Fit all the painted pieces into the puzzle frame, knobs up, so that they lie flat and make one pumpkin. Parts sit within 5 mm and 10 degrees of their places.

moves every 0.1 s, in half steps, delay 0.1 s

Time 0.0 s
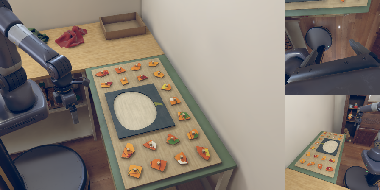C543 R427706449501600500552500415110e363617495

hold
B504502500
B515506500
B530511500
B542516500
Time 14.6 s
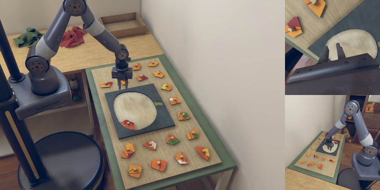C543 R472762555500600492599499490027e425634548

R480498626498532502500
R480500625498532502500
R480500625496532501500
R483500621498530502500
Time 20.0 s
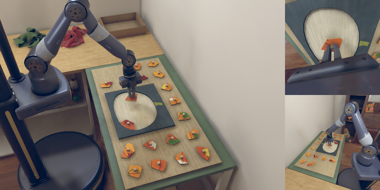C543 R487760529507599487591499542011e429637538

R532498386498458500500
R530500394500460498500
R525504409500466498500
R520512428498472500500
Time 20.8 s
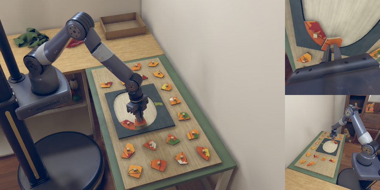C543 R498765492512599491562499578011e434646517

hold
hold
R498498502
hold
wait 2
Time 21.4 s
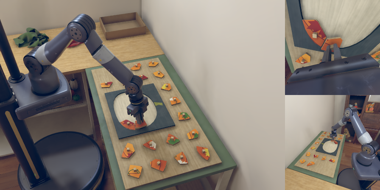C543 R498767491513599490562500578011e435647516

R500498502
hold
hold
R498500502
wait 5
R498502500502498500500
R498504500502496500500
R498508502
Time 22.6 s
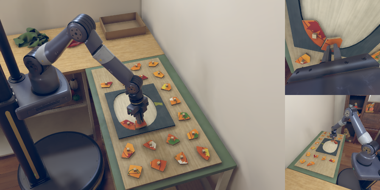C543 R498767492512599491561499579011e436648516

R498510502
R496510499
R497508495
R496506497
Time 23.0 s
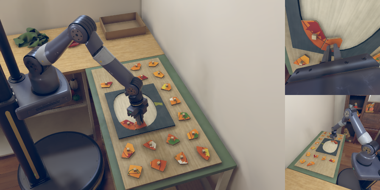C543 R497770491513599491561499580011e436649516

R498504500
hold
hold
hold
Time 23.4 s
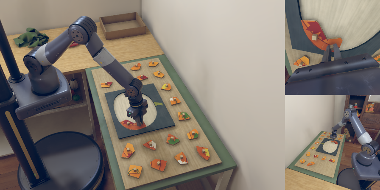C543 R497770491513599492561499579011e437649515

R500500500498498498516
hold
R498500500500500500500
hold
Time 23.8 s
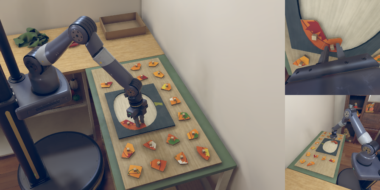C543 R497771491513599491560499580027e437649515

R498488502
R499468504500502500500
R499460516502504502500
R500464533502508502500
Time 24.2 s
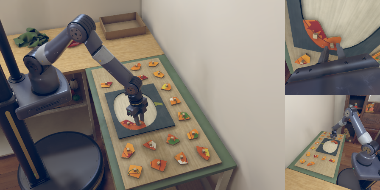C543 R497766492512599492561499579027e435646517

R502476555502514502500
R501486582502520502500
R499496600504524503500
R501498612504528503500
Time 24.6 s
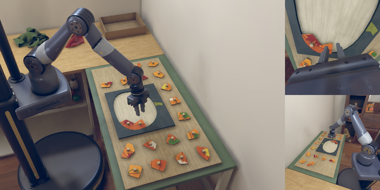C543 R498762509509599492572499570027e434643526

R502498618504530503500
R501500620506530503500
R500500620506530503500
R501500620506530503500
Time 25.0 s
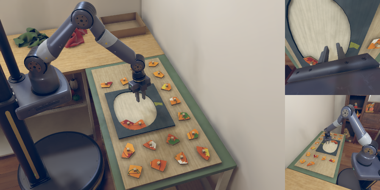C543 R498762535505600493586499552027e436643539

R502498618506530503500
R501498620506532503500
R501500620506530501500
R501500620506530501500
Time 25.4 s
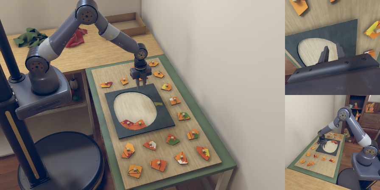C543 R498762561502600496595499531027e437645552

R503498615506530501500
R502498608506528501500
R500506594506524501500
R499516569504518501500
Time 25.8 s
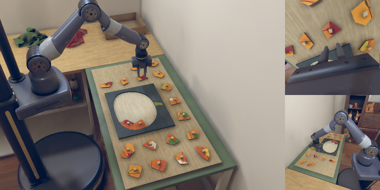C543 R499763585500600500599500511027e437649564

R500522545502512500500
R499522524502506498500
R499516508
hold
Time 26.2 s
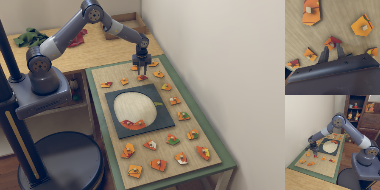C543 R499767592500600500600500505027e439653567

R498500500
hold
hold
R498512498
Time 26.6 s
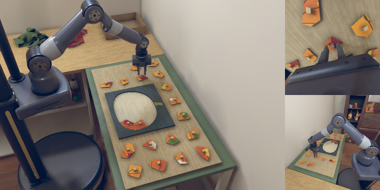C543 R499768592501600501600499505027e439653568

R498524498
R498524498
R498516498
hold
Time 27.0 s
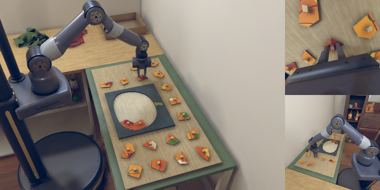C543 R499773591501600501600499505027e441656568

R498502500
hold
hold
R498498498500500500473
hold
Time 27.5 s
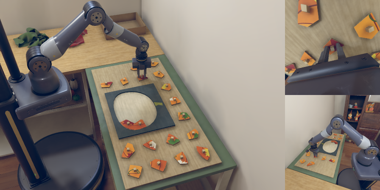C543 R499773592501600501600499505023e441656568

hold
hold
hold
hold
R498494500
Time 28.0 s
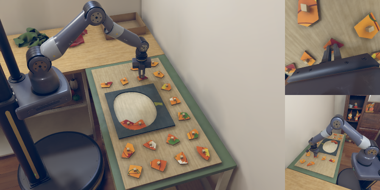C543 R499773591500600501600499505011e441656568

R498470498500502500500
R499444494500506500500
R498440479500518500500
R495452464500532500500
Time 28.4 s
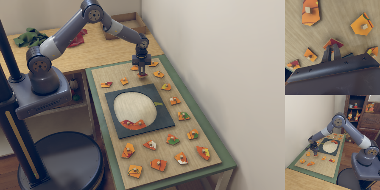C543 R499764590501600501600499499011e437651566

R492472446500552500500
R491488429500568500500
R489496417500578500500
R488498412500582502500
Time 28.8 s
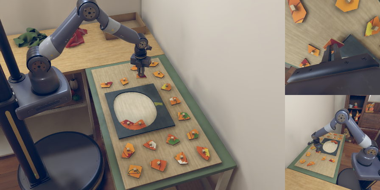C543 R497760575501600501588500453011e435645558

R488498412500584500500
R490500413500584500500
R491498411500584500500
R491498411500584500500
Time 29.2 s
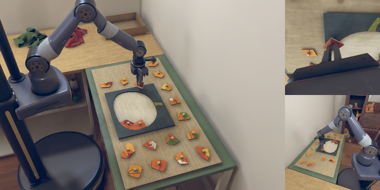C543 R495760556501600501543501410011e435642548

R488498412498586500500
R488500412498586502500
R488500412500586500500
R490498413500584500500
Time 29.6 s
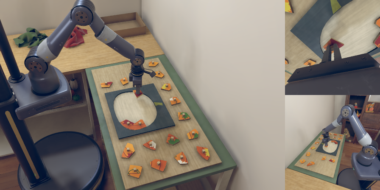C543 R493761537500600501480501402011e434641538

R490496413500584500500
R488498412498584500500
R488500412498584500500
R489500417500582500500
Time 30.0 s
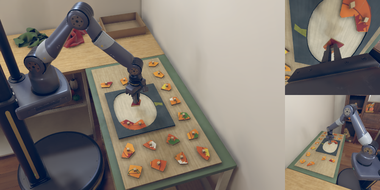C543 R491760518501600500426501433011e433641528

R492502425500572500500
R492508437498560500500
R493518454498546500500
R496528469500532500500
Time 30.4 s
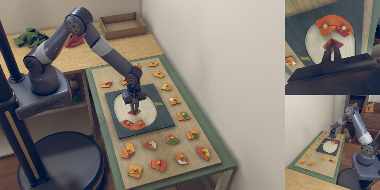C543 R490763504501600500404501473011e433643521

R499528484500516500500
R499522494500506500500
R498510500
hold
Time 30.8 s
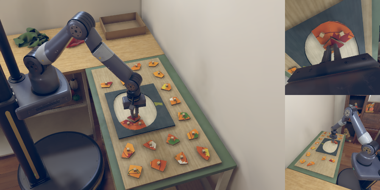C543 R490767501500600500402500481011e435646519

hold
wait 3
R498502502
R498506502
R498510502
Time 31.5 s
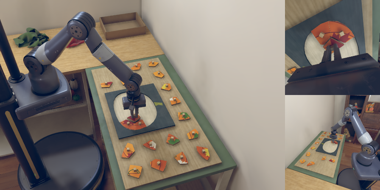C543 R490768502501600500402501481011e435646519

R500510500
R498510498
R499508496
R498506498
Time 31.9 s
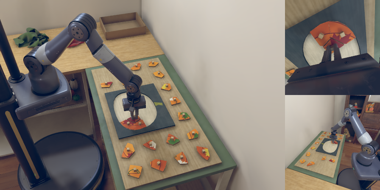C543 R490770501500600500402500481011e436648518

R500504500
hold
R498500500
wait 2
R498500500500500500516
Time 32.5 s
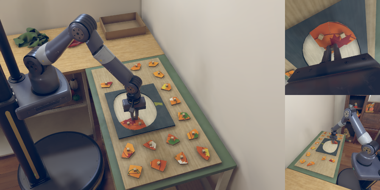C543 R490771501501600500402501480011e437648518

hold
hold
hold
R500488500
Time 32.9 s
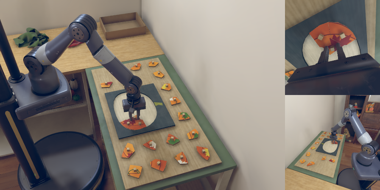C543 R490771501501600500402501481027e437648518

R500468498
R498458487500502500500
R494460468500504500500
R490474443500506500500
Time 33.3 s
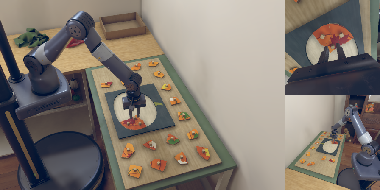C543 R490764498501600500402501482027e433645517

R487486416500510500500
R485496397500512500500
R481498384500514500500
R482500382500514500500
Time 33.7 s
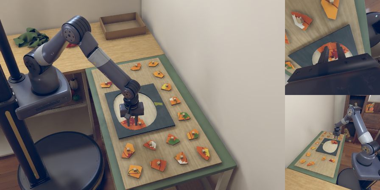C543 R487762477501600501400501490027e430647506

R483500387498514500500
R485506406498512500500
R488516426500508500500
R493524452500506500500
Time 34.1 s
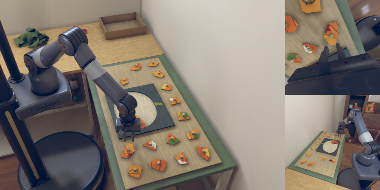C543 R484763457501600501400501498027e429652497

R497522475
R498514491
R498506500
hold
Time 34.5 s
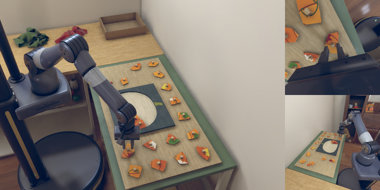C543 R483768452501600501400501500027e430657493

hold
hold
R500512502
R498524500
R498524500
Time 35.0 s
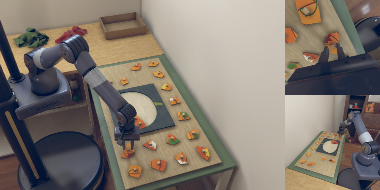C543 R483770452501600500400501500027e430658493

R498516502
R500508502
hold
hold
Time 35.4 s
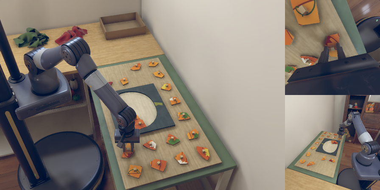C543 R483773452501600500400501500027e431660492

hold
R498498502498500500473
hold
R500498502500500500500
hold
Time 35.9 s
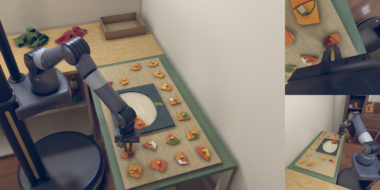C543 R483773452501600500400501500011e431660492

hold
hold
R498484502
R497456504
R497440518500494500500
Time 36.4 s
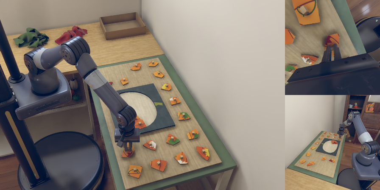C543 R483769452501600500400501500011e430657493

R493444537500488500500
R486462561500480500500
R480480586502470500500
R478494604502464500500
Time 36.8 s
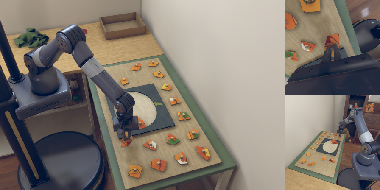C543 R481760464501600500401501485011e427647501

R476498616500460500500
R475498619500458500500
R474498617500460500500
R475502609502464500500
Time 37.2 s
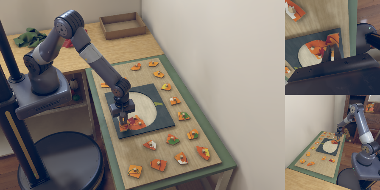C543 R476760489501600500410501457011e424638514

R477504597502466500500
R483512576502472500500
R488524551500482500500
R494528529500490500500
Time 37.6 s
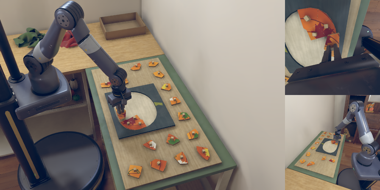C543 R472762505501600500420501440011e424635521

R497524516
R497516506
hold
hold
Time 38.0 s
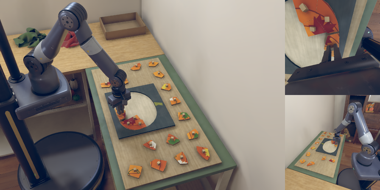C543 R471767508501600500422501438011e427637522

hold
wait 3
R500504500
R500508500
R498510500
